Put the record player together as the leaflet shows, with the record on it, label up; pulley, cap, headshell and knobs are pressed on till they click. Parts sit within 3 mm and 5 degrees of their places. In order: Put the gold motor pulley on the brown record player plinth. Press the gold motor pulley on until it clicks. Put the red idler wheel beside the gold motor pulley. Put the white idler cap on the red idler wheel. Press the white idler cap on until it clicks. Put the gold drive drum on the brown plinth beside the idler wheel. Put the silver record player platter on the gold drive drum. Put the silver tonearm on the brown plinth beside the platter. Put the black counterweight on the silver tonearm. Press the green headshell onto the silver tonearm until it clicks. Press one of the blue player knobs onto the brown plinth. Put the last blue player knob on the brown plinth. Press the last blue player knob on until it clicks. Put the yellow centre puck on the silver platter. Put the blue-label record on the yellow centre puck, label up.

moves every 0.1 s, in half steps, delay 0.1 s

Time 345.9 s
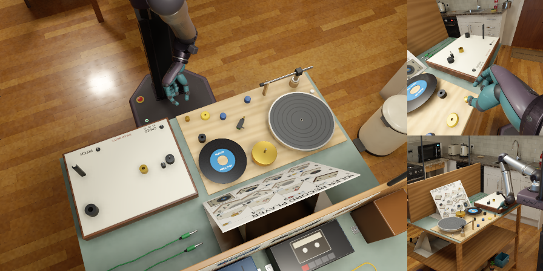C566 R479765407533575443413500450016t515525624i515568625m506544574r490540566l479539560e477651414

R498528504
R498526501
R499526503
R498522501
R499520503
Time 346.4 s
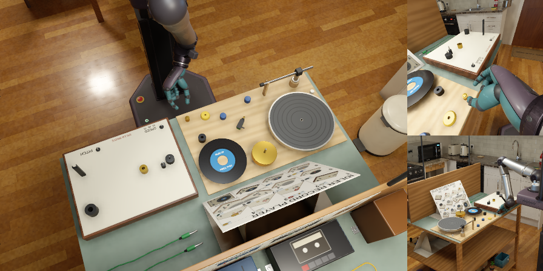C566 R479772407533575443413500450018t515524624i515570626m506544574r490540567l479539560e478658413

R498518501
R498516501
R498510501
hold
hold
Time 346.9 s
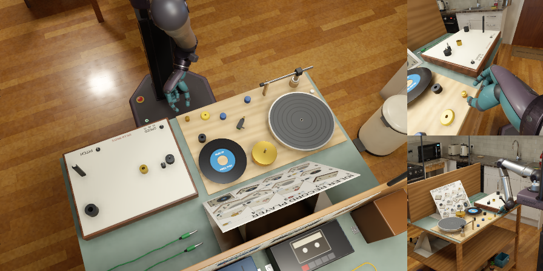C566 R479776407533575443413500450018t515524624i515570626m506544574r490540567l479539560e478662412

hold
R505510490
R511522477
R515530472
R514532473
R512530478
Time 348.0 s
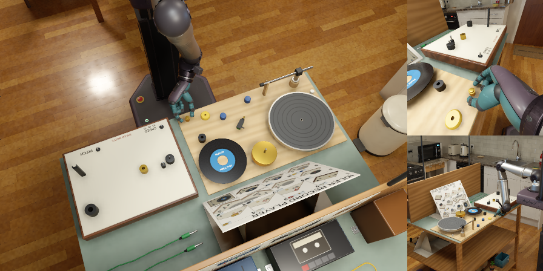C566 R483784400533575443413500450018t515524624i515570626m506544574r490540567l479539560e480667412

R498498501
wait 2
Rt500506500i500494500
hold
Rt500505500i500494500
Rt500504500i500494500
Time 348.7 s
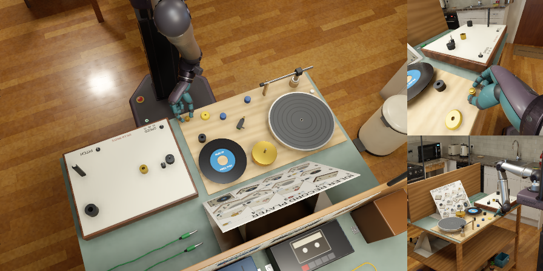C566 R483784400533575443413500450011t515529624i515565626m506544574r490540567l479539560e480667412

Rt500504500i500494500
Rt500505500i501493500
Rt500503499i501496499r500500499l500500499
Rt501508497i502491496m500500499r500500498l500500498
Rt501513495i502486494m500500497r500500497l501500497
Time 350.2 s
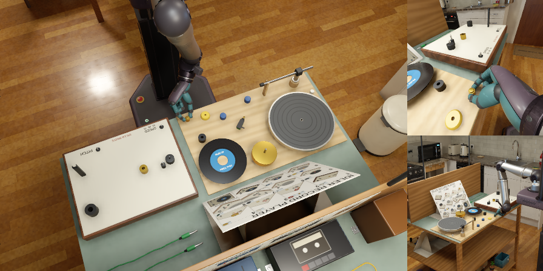C566 R483784400533575443413500450006t515531624i516559626m506544565r490541558l479540553e480667412

R492442484498502501500
R488422465500506500500
R481412439500508500500
R475412417500512500500
R468426395500512500500
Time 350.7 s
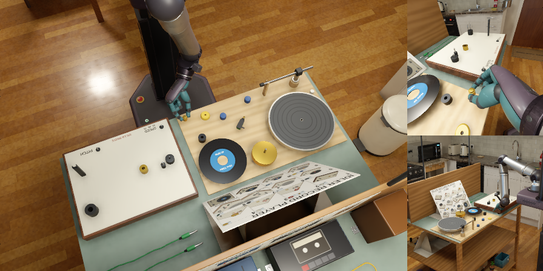C566 R481771393531575442412500453006t515531624i516560626m506544565r490542558l479541553e476654413

R463446379500514500500
R462464373500514500500
R463470375500512500500t501508498
R466470387500510500500t501509497i501492497m500500499
R470468401500510500500t502511497i502490497m500501498r500500499l500501499
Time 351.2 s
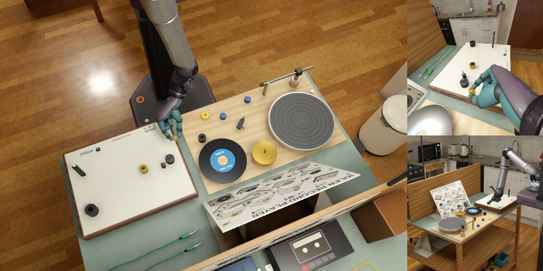C566 R474761367525576439408500462006t515532624i516560626m506544565r490542558l479541553e468639416

R476482426500508500500t502511496i502489496
R485508453t501510497i501490497r500501498l500501499
R491526477t500506498i500494498r500501499
R496524493m500499501
Ri501494498r500499501l501499501
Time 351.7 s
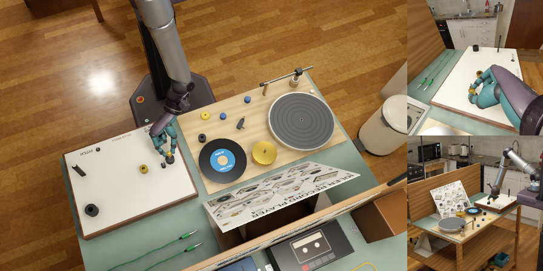C566 R470761354522576439406500466006t516532624i516560625m506545563r490543556l478542551e466639416

Rt501506499
hold
hold
hold
hold
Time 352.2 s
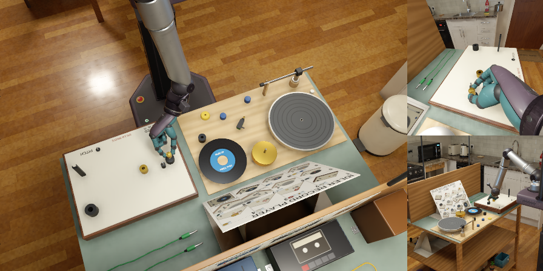C566 R470762354522576438406500466006t516532624i516560625m506544564r490542557l479541552e466641415

R500496500
hold
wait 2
R499502503
R499506503
R499510503
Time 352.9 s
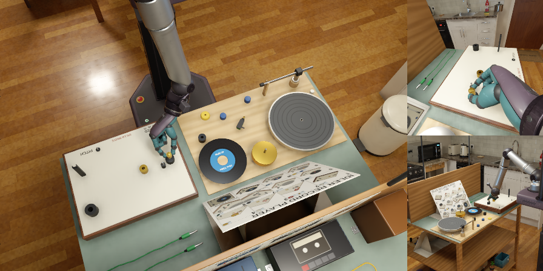C566 R470762353522576438406500466006t516532624i516560625m506544564r490542557l479541552e466641415

R498512501
R499512503
R499510503
R499506503
hold
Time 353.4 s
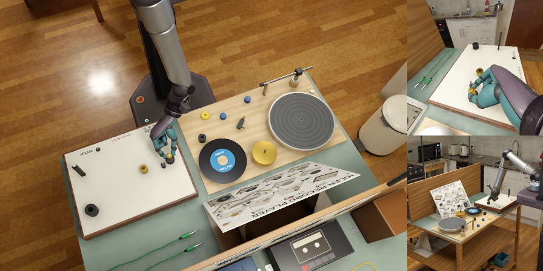C566 R470764353522576438406500466005t516532624i516560625m506544564r490542557l479541552e466643415

hold
hold
R499510503t500510497i501490497m500500501r500500501
R499520503t501515495i503485495m500501500r500501500
R499528503m500501499r500501499l500501499
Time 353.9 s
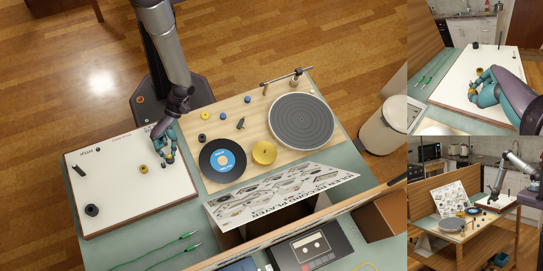C566 R470765354522576438406500466005t515532624i516560625m506544565r490542558l479541552e466644414

R498528501
R498524501t501516495i502483494m500500499
R500524500t500519493i502480492m500500499r500500499
Rt500522492i503477490
R502518499t501525490i504474488
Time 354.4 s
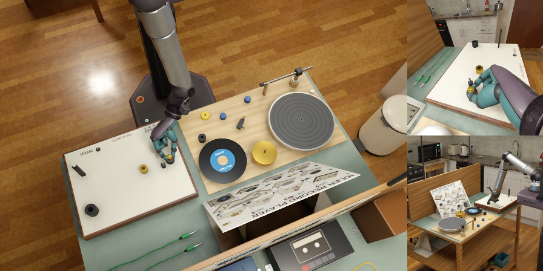C566 R469768354522575437406499466004t517533624i516558625m506545563r490543556l478542551e466647413

R502502499t502528488i506472487
R502484499t502531486i506470484
R502482499502500499500
hold
R500488500
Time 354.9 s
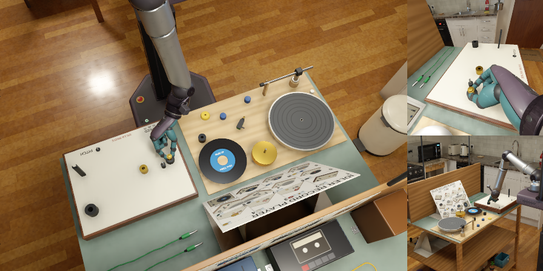C566 R469767354522576438406500466002t515534623i516558625m506545563r490543556l478542551e466646414

hold
hold
hold
R500502500t503516495i503484494
R500508500t501500500i500499500
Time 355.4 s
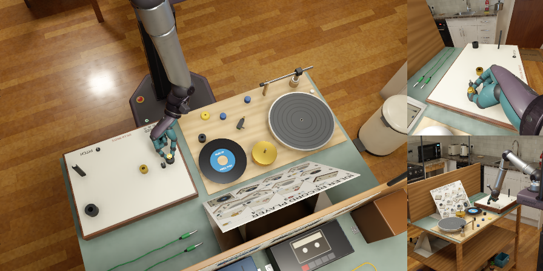C566 R470766354522575438406500466002t514534623i516558625m506545563r490543556l478542551e466645414

Rt500498500i499502500
Rt500496500i499503500
R500500500t500494500i500506499m500500502r500499502l500499501
R498494501501500497500t501494500i500506499m500499506r500499504l500500503
R497474502504500488500t501497500i500505500m500499504l500499504
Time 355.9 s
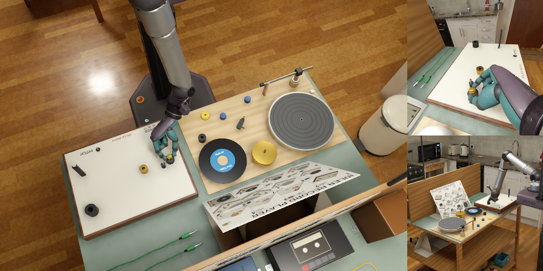C566 R470767353522575438406500466011t514528624i515564625m507545564r490542557l478541552e466646414

R497456502508500479500m500498505r500499506
R514454508508500479500m500499504r500499505l501497504
R530470514i500499500m500499504r500499505l501498503
R532490513r500500502l501499503
R519504507m500500502r500500501
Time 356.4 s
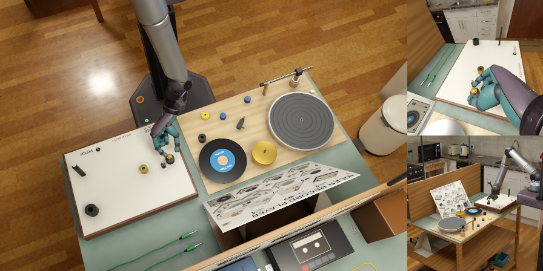C566 R473760355531575441407512466014t515526624i515567625m507543572r490540565l479539558e462637417

R507512503
R499518503m500501502l500500501
R499524503
R499530503t500500501i499501501
R502530503
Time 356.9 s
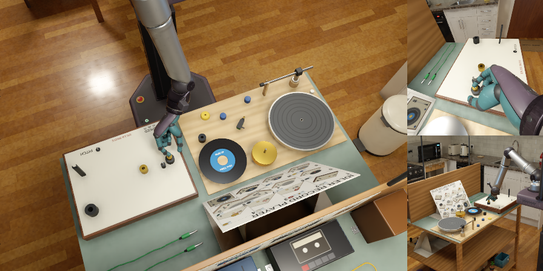C566 R474762355530574440406511466012t515526624i517564624m507543574r490540566l479539560e463639416

R505524504i498505502
R508508505i497508502
R508492505i496510503
R508478505i496510502
R502472503i496509502
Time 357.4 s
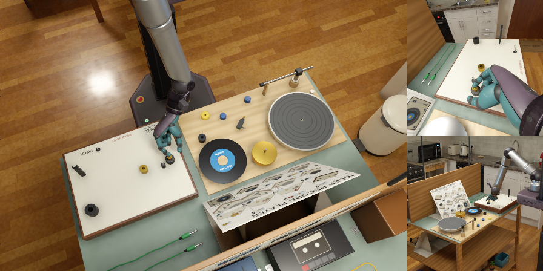C566 R474762355530575441407511466013t515526625i515565626m507544574r490540566l479539560e464639416

R499474503i498505500
Ri500498499
Ri501495499
hold
R498498501
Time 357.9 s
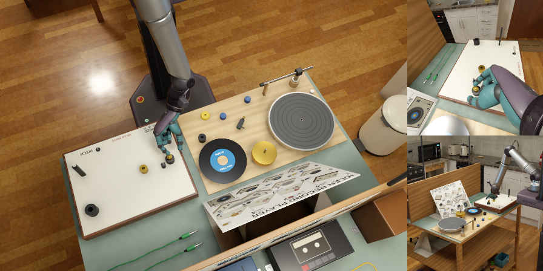C566 R475758355531575441407512466015t515526625i515569626m507544574r490540566l479539560e463635418

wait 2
R483504496496500512500
R471512492492500521500
R470524493492500521500
R479534496
R490538499
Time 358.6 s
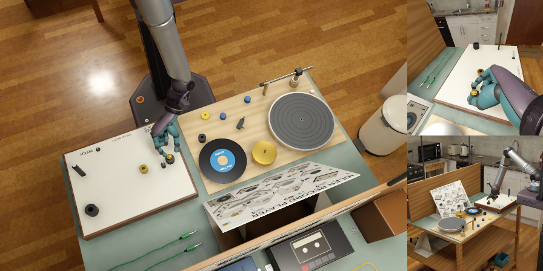C566 R471760354524576439406503466014t515526625i515567626m507544574r490540566l479539560e466639416

R496538500
R498528501
hold
hold
hold
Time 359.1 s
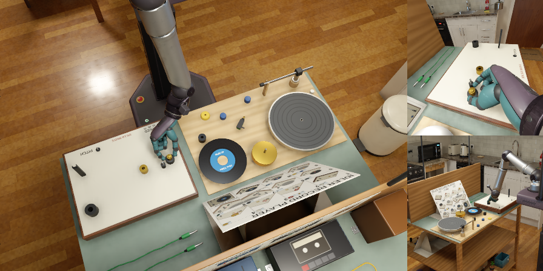C566 R470767353523575438406500466014t515526625i515567626m507544574r490540566l479539560e466646414

Rt500506500i500493500
hold
Rt500506500i501493500
Rt500506500i501493500
Rt500502499i500497499
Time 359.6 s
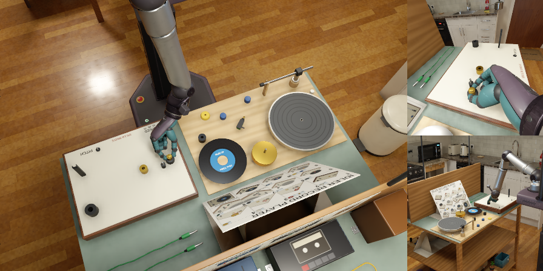C566 R470767353523575438406500466006t515531625i515561626m507544574r490540566l479539560e466646414

Rt501513496i502486495m500500499r500500499l500500499
Rt503525490i505476489m500500497r500500497l500500497
Rt504532486i506470485l501500497
Rm500500497r500500497l501501497
R498498501498500501500i506470485m500500497r500500497l501501497
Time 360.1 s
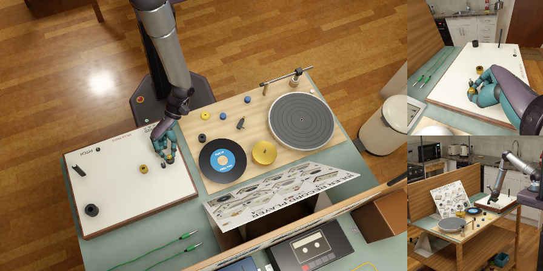C566 R470767354523575438406500466003t515533624i516559625m507544572r490540563l479539557e466646414

Rm500500497
Rm500500497r500500497l500500498
hold
Rm500500497r500501497l500500498
hold
R498496501m500500497l500501498
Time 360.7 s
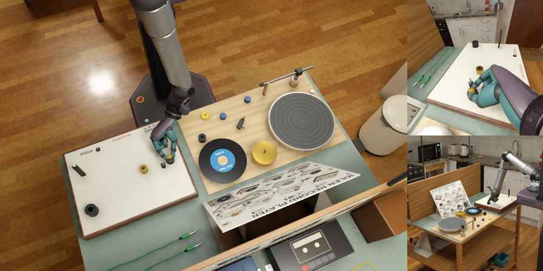C566 R470767354522575438406500466003t515533624i516559626m507544566r491541558l479540553e467646414

R498490501m500500497r499501499
R498488501
hold
Rt505531486m500501499r500501499l500501500
hold
hold
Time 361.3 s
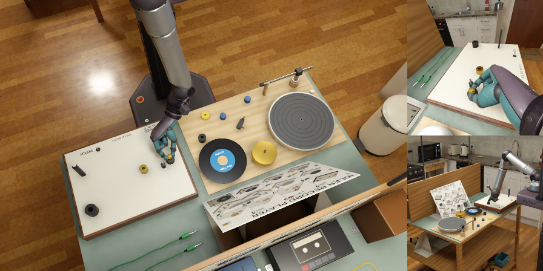C566 R470767354522575438406500466003t514534624i516559626m507545562r490542556l478542551e467645414

R498496501t503516495i503484494
R498500501t501500500i500499500m500499500l500499500
Rt500498500i500502500
Rt500497500i499504500
R499500506t501492499i500510499m500500502r500499502l501500501
R500496507501500502500t502489499i500512499m500499504r500497504l501498503
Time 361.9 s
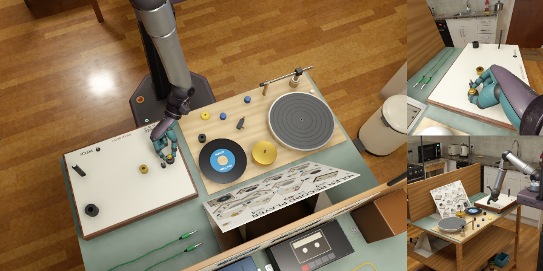C566 R470766353522575438406500466009t513529625i515562626m507544563r490542556l478541551e467646414

R504478514500496507500t501492500i500508500m499499508r500498506l501499505e501482506
R513462520498490515500t501497500m499500508
R527464528497476533500m499500506l500500502
R540478531494466548500t500501500i500499500m500500502r500500502l500500502
R553492533492458559500m500500502r500500502
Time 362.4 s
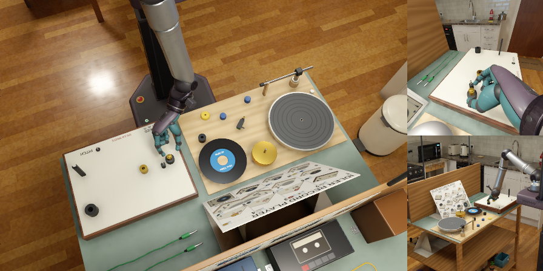C566 R472761357518577439410488458022t515521624i515573626m506543572r490540562l478539556e469642415

R561498535491456562500r500500502l500500502
R564500536489454563500r500500502
R561500535489454563500r500500502l500500502
R558500533489454563500l501500501
R552500531491456562500
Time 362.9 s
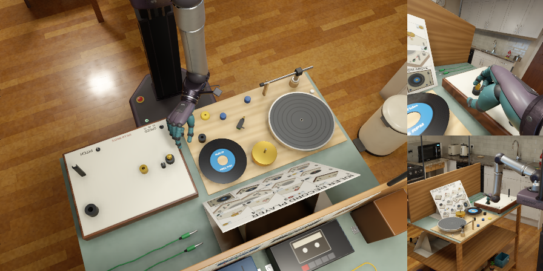C566 R485761364503578437444449435021t515521624i515572626m506543574r490540566l478539559e489648419

R551500530491454562500
R551500530489454563500
R552502531489454563500
R552502531489456563500
R550504532491456562500
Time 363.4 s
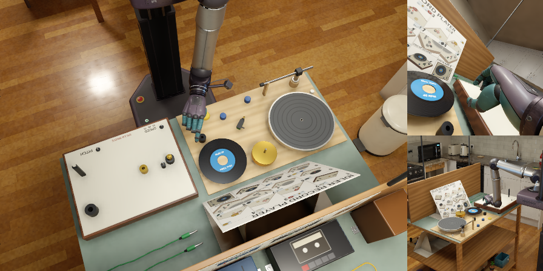C566 R496761370489571431497430428021t515521624i515572626m506543574r490540566l479539559e507656426

R549506531491454562500
R546508528491454562500
R543512528491454562500
R544516529489454563500
R548522532489454563500
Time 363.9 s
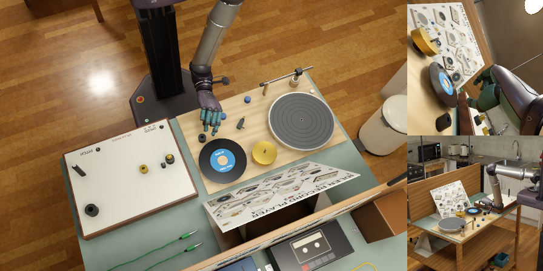C566 R506763375483560422552438441021t515521624i515572626m506543574r490540566l479539559e521663436

R548528532489454563500
R544534529491454562500
R540538527491456562500
R537540526491456562500
R537542526492454564500
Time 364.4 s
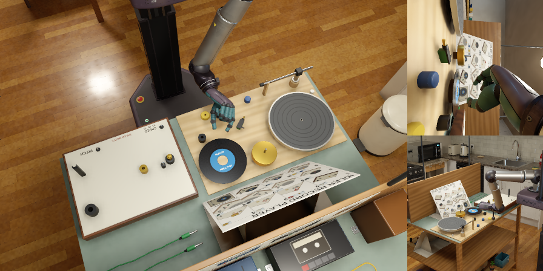C566 R517769381486547413590469469021t515521624i515572626m506543574r490540566l479539559e532672449

R534538524492456559500
R522528517495470541500
R510514508496484521500
hold
hold
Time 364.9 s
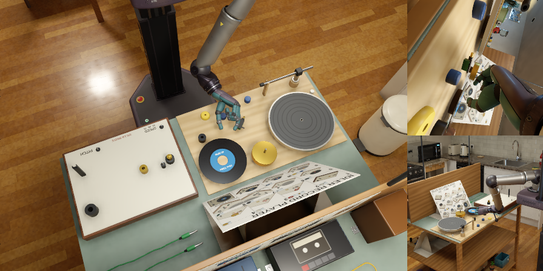C566 R523775384494539408600499493021t515521624i515572626m506543574r490540566l479539559e537678459

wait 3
R497498502
hold
hold
R519484505513514483500t500490500i500510500
R543470509526528465500
R562460513536538452500
R568458515539542448500
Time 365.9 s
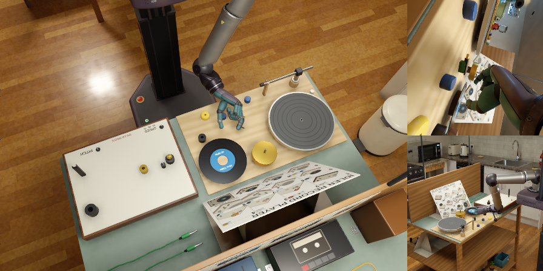C566 R525774385491545411599492486032t515514624i515580626m506543574r490540566l479539559e537673458

R576460517539542445500
R581464518539542445500
R576472517539542445500
R569478514539542445500
R561484512539542445500
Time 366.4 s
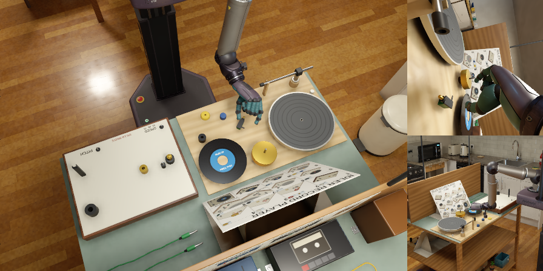C566 R542767389490572432580465451036t515512624i515582626m506543574r490540566l479539559e532652455

R562488513539542445500
R565490514539542445500
R565492514539542445500
R565494514539542445500
R565496514539542445500
